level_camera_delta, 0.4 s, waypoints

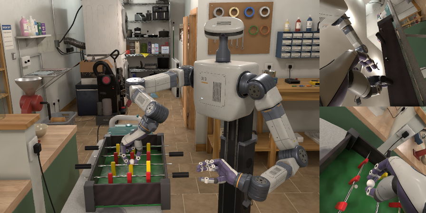R -120 523 1109, 0 100 1, -100 0 -3, 15, tips 15 31 124, 23 60 125, 6 60 125, -10 42 56, -22 42 51. L 156 574 1089, -100 2 -4, 5 30 -95, 40, tips 15 -19 124, 24 -74 125, 6 -74 125, -10 -40 66, -21 -39 59. Base. Camera 1537, 0 26 97, 100 1 0

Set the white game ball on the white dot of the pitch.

R500500500500500500486t500509497i499495498m500495498r500499501l500500500 L498504501498501503499t500500500i500500500m500501500r499499499l499500500 B500500500
